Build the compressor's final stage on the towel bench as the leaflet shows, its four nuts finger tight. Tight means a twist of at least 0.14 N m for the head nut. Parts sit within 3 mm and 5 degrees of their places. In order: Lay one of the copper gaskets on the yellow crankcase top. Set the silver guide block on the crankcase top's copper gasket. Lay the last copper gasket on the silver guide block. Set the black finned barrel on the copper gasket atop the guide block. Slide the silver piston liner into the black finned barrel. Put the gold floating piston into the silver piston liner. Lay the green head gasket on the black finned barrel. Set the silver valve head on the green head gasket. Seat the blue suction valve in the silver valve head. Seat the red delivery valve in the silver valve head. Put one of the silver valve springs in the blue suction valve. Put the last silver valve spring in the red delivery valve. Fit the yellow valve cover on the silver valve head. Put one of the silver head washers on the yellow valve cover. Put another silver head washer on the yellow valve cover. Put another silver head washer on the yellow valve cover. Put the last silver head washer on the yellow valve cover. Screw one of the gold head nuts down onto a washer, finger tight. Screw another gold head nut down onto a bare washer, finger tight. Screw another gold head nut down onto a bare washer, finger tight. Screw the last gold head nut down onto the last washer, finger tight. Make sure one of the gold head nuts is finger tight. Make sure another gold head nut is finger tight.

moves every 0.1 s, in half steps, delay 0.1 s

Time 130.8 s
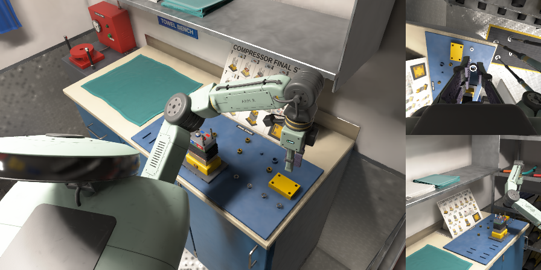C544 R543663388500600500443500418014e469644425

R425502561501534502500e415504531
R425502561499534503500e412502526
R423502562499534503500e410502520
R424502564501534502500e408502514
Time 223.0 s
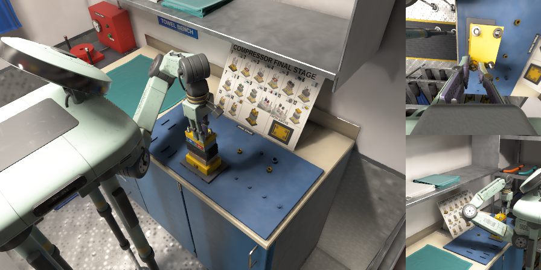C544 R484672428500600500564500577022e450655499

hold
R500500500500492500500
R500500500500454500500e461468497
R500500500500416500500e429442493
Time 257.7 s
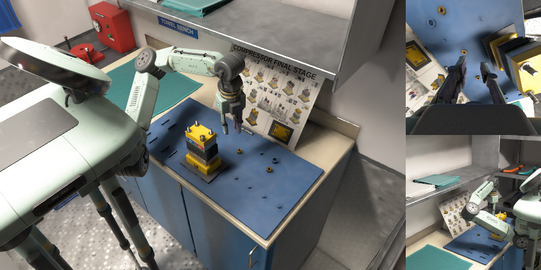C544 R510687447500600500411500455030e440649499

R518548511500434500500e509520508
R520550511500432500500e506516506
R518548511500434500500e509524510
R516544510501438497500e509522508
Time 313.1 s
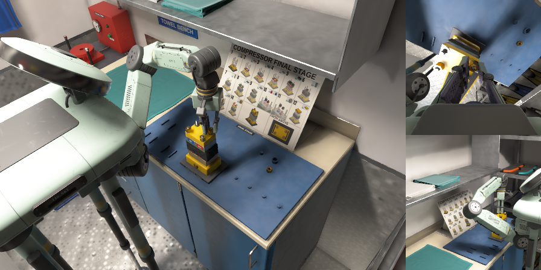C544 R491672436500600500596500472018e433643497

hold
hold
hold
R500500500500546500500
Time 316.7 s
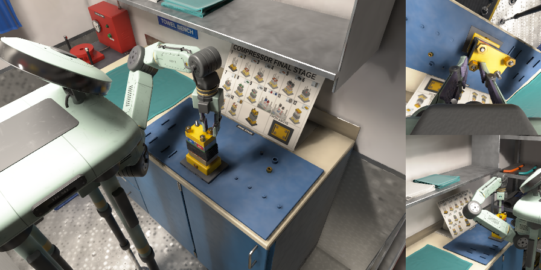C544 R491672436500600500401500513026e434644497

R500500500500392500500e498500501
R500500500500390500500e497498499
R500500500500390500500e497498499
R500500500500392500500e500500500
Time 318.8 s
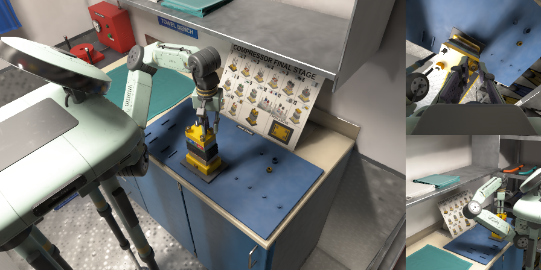C544 R491673436500600500596500473018e433643497

hold
hold
hold
hold
R500500500500546500500
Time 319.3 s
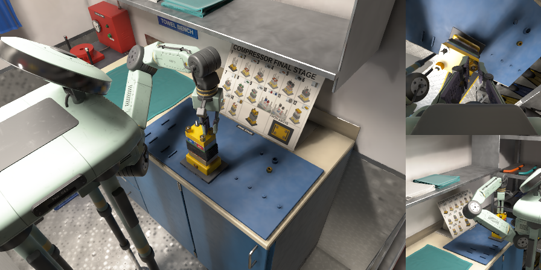C544 R491673436500600500596500473018e433643497

R500500500500594500500
R500500500500610500500e557554516
R500500500500608500500e526524504
R500500500500608500500e509508501
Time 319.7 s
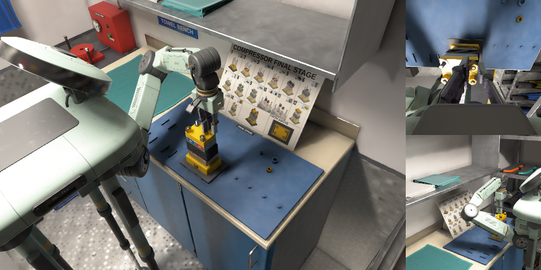C544 R491673436500600500559500419018e443653500

R498500501500608500500e504502499
R498500501500612500500e502502499
R498500501500610500500e500500500
R498500501500608500500e511508501
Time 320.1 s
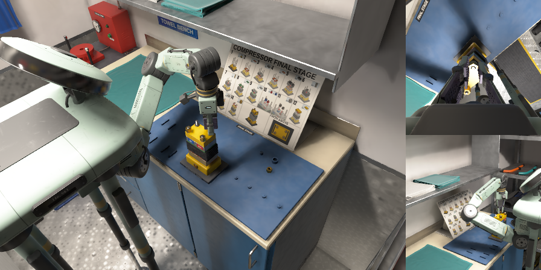C544 R491673436500600500480500402018e444653500

R498500501500608500500e513512500
R499500503500612500500e508508500
R499500503500612500500e502500499
R499500503500612500500e500500500
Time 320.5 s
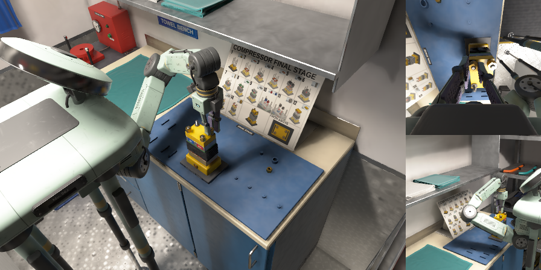C544 R491673436500600500414500449018e446655501

R499500503500608500500e499498498
R501500502502608499500e499498498
R501500502502610499500e499496498
R501500502500608500500e500498500
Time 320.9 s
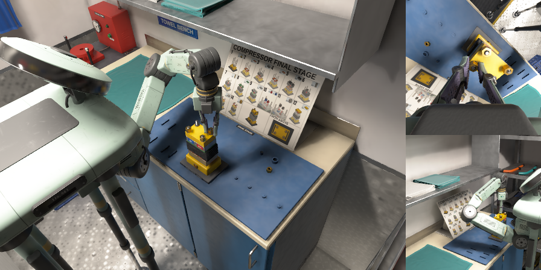C544 R491673435500600500405500531018e446655501

R501500502500608500500e498498501
R501500502500610500500e500500500
R501500502500602500500e500500500
R501500502500562500500e497498499
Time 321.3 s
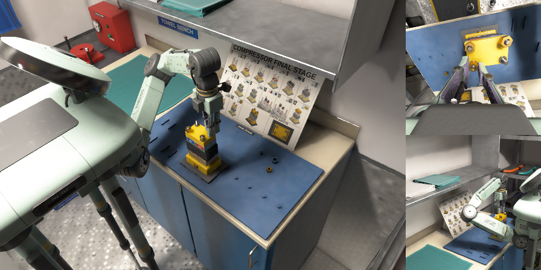C544 R491673436500600500458500591018e446655501

R501498502500520500515
R501498502500502500508
hold
R500500500
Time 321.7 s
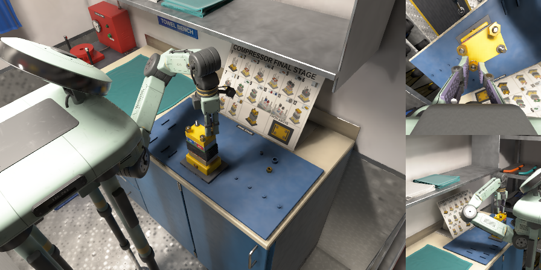C544 R491673436500600500475500597025e446655501

R499500498500492500500
R500500500500454500500
R500500500502412499500e440444487
R500500500500394500500
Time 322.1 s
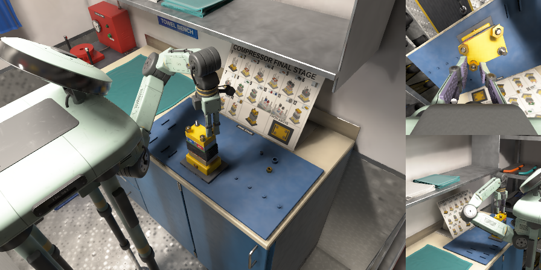C544 R491673436500600500452500588026e439649499

R500500500500390500500e456460487
R500500500500390500500e486490496
R500500500499394498500e498502501
R500500500499392498500e499502503
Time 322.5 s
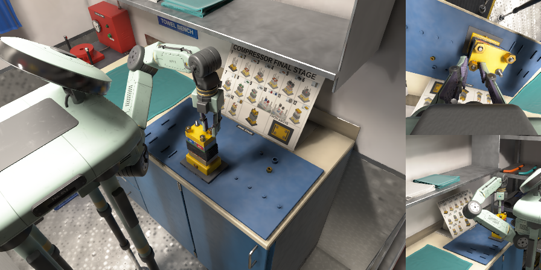C544 R491673436500600500403500524026e434644497

R500500500500390500500e498500501
R500500500500392500500e499498498
R500500500500390500500e498498501
R500500500500390500500e498498501
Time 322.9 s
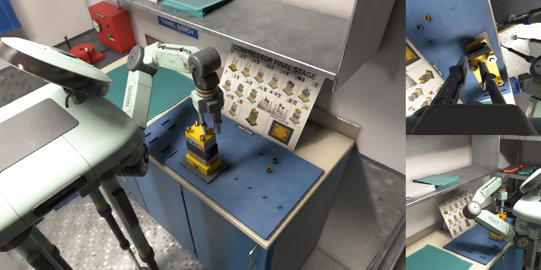C544 R491673436500600500417500444026e433643497

R500500500500390500500e497498499
R500500500500388500500e497500499
R500500500500392500500e500500500
R500500500500390500500e500500500
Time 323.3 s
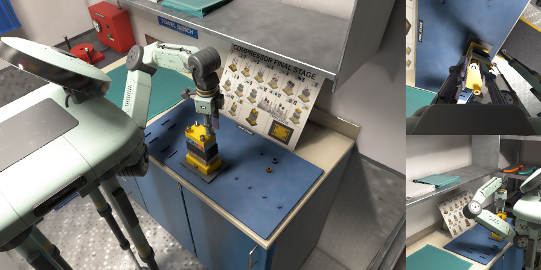C544 R491673436500600500486500401026e433643497

R500500500500390500500e498498501
R500500500500392500500e508508504
R500500500500390500500e509508503
R502500499500388500500e503502501
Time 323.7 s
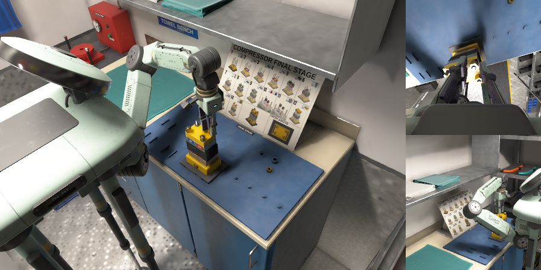C544 R491673436500600500564500423026e434644497

R500500500500400500500e498498501
R500500500500438500500e498500501
hold
hold
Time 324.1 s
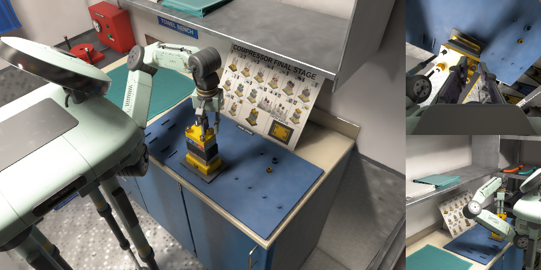C544 R491673436500600500596500472026e434643497

R500500500500500500500
R500500500500500500483
hold
hold
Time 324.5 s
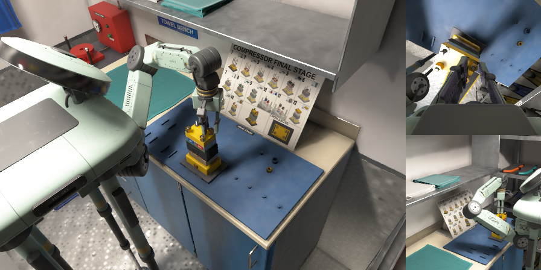C544 R491673436500600500596500473018e433643497

hold
hold
hold
hold
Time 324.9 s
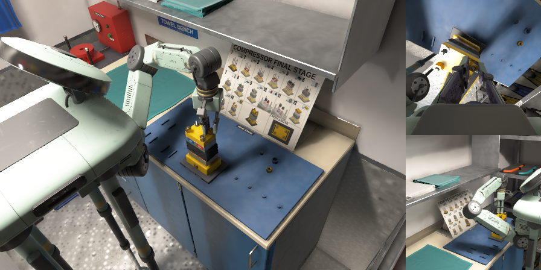C544 R491673436500600500596500473018e433643497

hold
R500500500500546500500
R500500500500592500500
R500500500500608500500e557554516
R500500500500608500500e527526506
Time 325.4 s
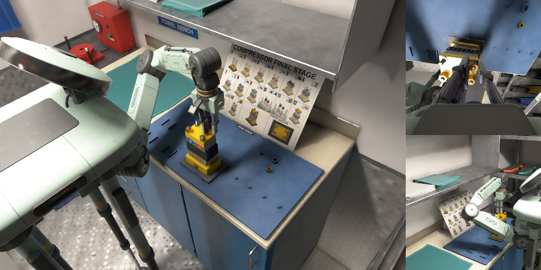C544 R491673436500600500567500426018e443652500

R500500500498610501500e507508502
R498500501498610501500e501502502
R498500501500610500500e500500500
R498500501500610500500e494496500
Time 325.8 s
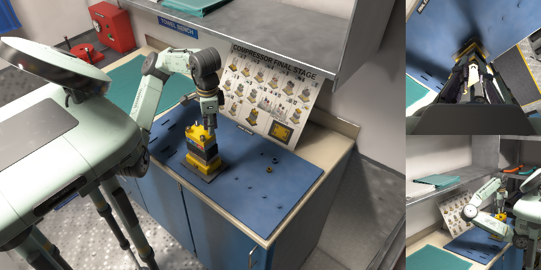C544 R491673436500600500491500400018e444653500

R498500501500610500500e491494499
R498500501500608500500e496498499
R499500503500610500500e500502500
R499500503500610500500e501502502
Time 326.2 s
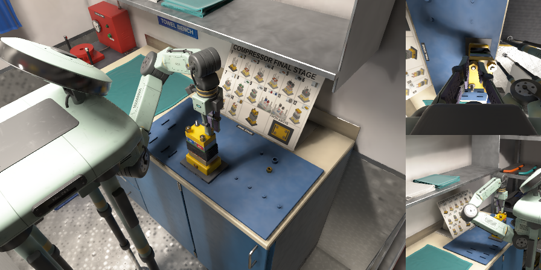C544 R491673435500600500419500441018e443653500

R499500503500608500500e500500500
R499500503500610500500e500500500
R499500503500610500500e500502500
R501500502500608500500e500500500
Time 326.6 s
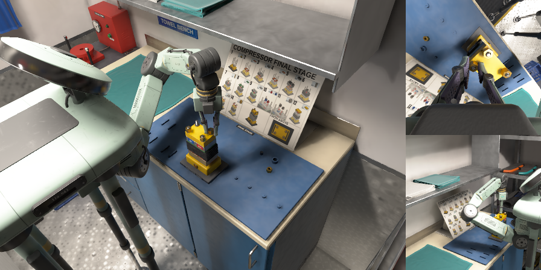C544 R491673435500600500402500521018e444653500

R501500502500608500500e500500500
R501500502500610500500e502502499
R501500502500608500500e502502499
R501500502500600500500e497496499
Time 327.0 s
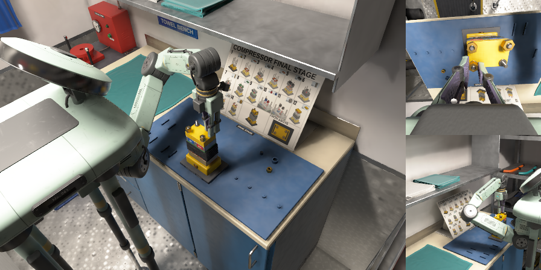C544 R491673436500600500450500586018e444654500

R501500502500560500500e496494499
R501500502500522500515
R501500502500504500508
hold
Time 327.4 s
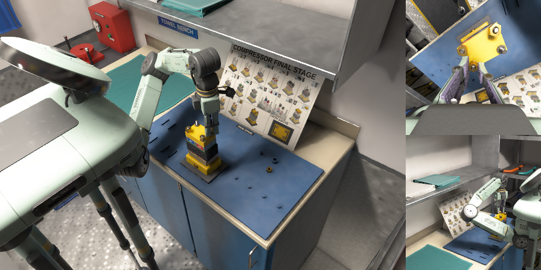C544 R491673436500600500475500597022e443653500

hold
R500500500500492500500
R500500500500452500500e466468492
R500500500500412500500e438440482
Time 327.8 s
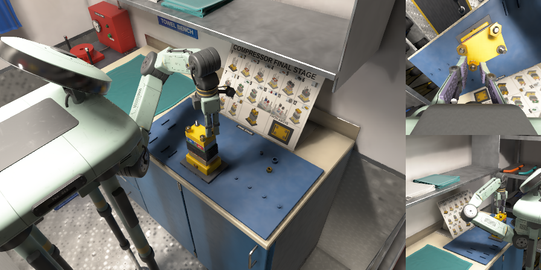C544 R491673436500600500461500592026e440650500

R499498498500394500500e443446480
R500498500500390500500e474476489
R501500502500388500500e493496498
R500500500500390500500e505506503
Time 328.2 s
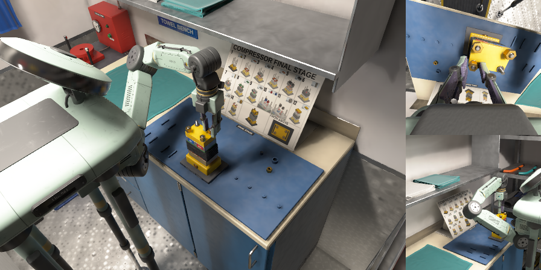C544 R491673436500600500406500533026e433643497

R499500498500392500500e505506503
R500500500500390500500e503502501
R501500502500392500500e498500501
R500500500500392500500e498498501
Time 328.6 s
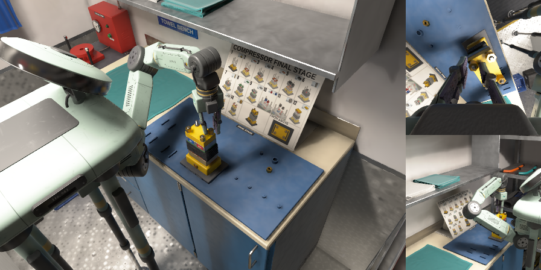C544 R491673436500600500412500452026e433644497

R500500500500392500500e499498498
R500500500500390500500e499498498
R500500500500390500500e499498498
R500500500500390500500e499498498
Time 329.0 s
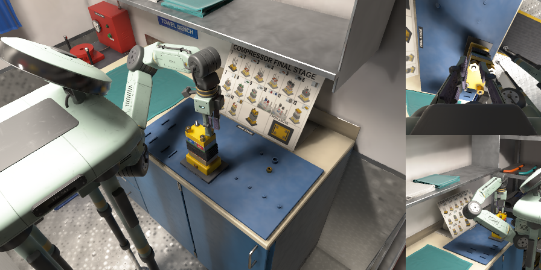C544 R491673436500600500477500403026e433643497

R500500500500392500500e500500500
R500500500500390500500e500498500
R500500500500392500500e497498499
R500500500500390500500e497498499
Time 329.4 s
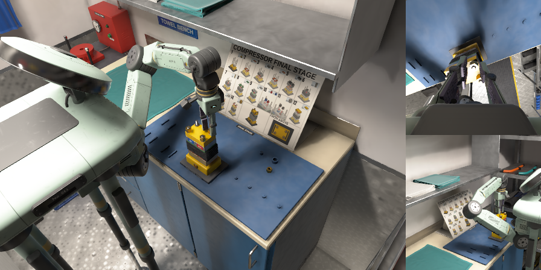C544 R491673436500600500556500417026e433643497

R500500500500390500500e505506503
R500500500500398500500e507506502
R500500500500436500500
hold
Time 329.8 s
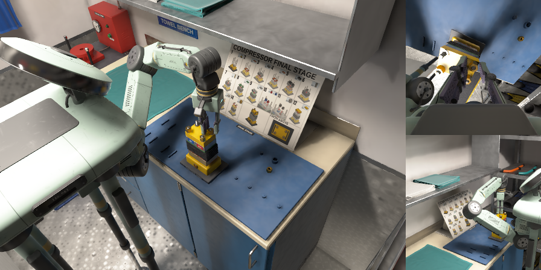C544 R491673436500600500596500471026e433643497

hold
hold
R500500500500500500483
hold
hold
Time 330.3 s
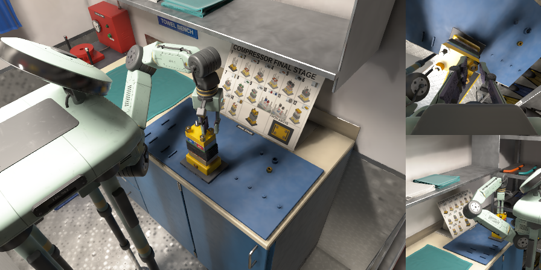C544 R491673436500600500596500473022e432643497

hold
hold
hold
hold
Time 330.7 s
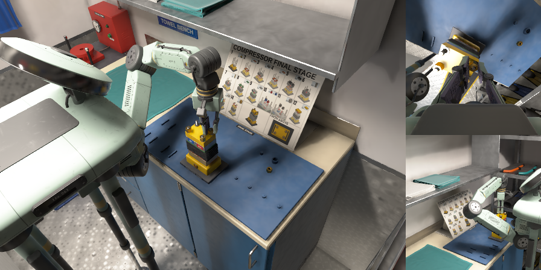C544 R491673436500600500596500473018e432643497

hold
R500500500500546500500
R500500500500594500500
R500500500500610500500e562558518
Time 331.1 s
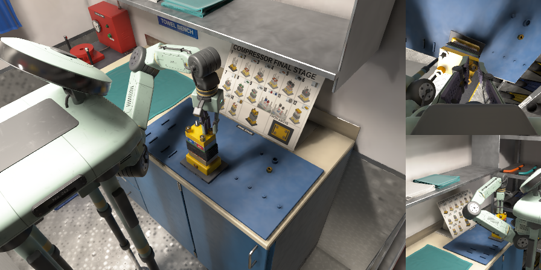C544 R491673436500600500581500441018e439649499

R500500500500608500500e531528507
R498500501500610500500e509510503
R498500501500612500500e503504501
R498500501501610502500e500500500
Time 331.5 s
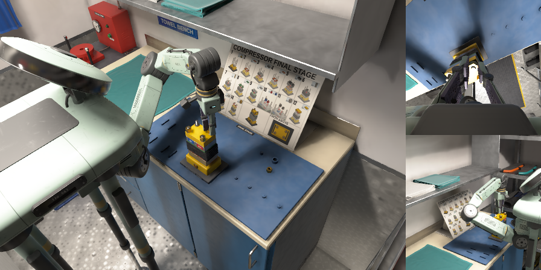C544 R491673436501600500510500401018e443653500

R498500501501608502500e500500500
R498500501500610500500e500500500
R498500501500608500500e500500500
R499500503500610500500e500500500
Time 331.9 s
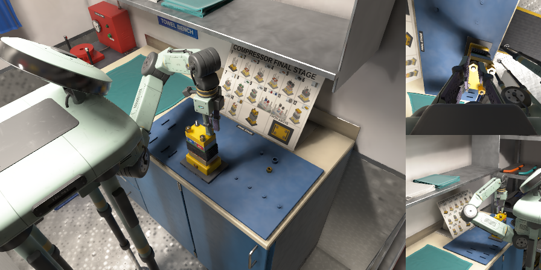C544 R491673435500600500433500425018e444653500

R499500503500608500500e500502500
R499500503500610500500e500500500
R499500503500610500500e493494498
R499500503500610500500e491492499
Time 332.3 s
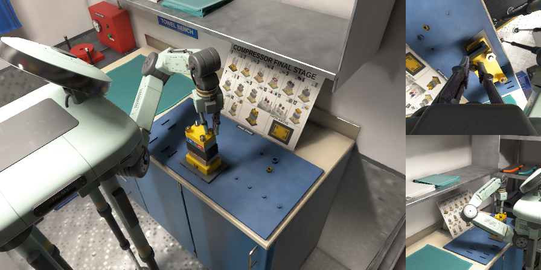C544 R491673435500600499400500500018e443653500

R501500502502608499500e497496499
R501500502502608499500e500500500
R501500502500610500500e500502500
R501500502500610500500e500500500
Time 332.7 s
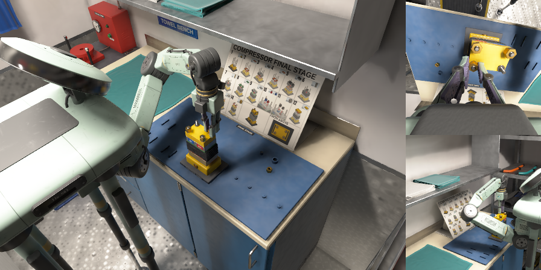C544 R491673435500600500432500573018e443653500

R501500502500602500500e496498501
R501500502500564500500e494496500
R501500502500522500514
R501500502500504500508
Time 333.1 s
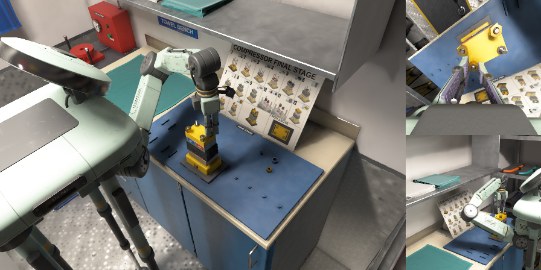C544 R491673436500600500475500597018e443653500

hold
hold
R500500500500492500500
R500500500500452500500e466468492
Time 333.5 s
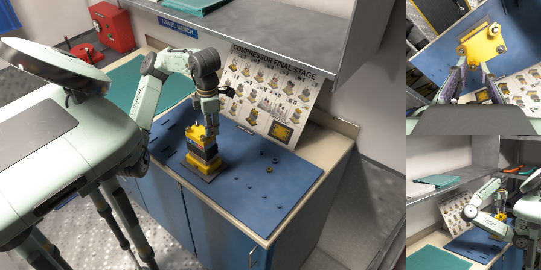C544 R491673436500600500473500596026e442653500

R500500500500412500500
R500500500500394500500e451454484
R500500500500390500500e479480492
R500500500500390500500e495496497
